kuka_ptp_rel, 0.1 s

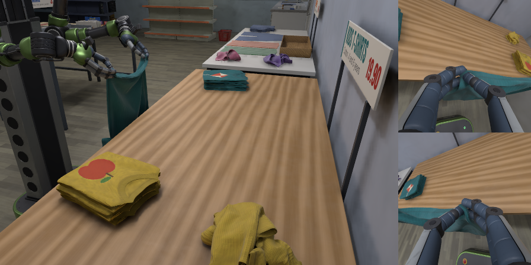R joints 13 -25 129 71 -77 57, 452 -136 209, 76 29 -59, 14 -94 -30, 0, tips 0 -5 146, 12 3 147, -12 6 148. L joints 14 -24 129 71 -79 57, 452 139 209, 75 -31 -59, -15 -94 30, 0, tips 0 4 145, 12 -7 147, -12 -10 145. Torso joints 687. Base. Camera 1066 -1089 504, -25 86 -45, 96 28 0

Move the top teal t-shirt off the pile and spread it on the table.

L: PTP_REL {A1 -0.02, A2 -0.03, A3 -0.16, A4 0.03, A5 0.07, A6 -0.18}
SET_torso({t1 -8.8})
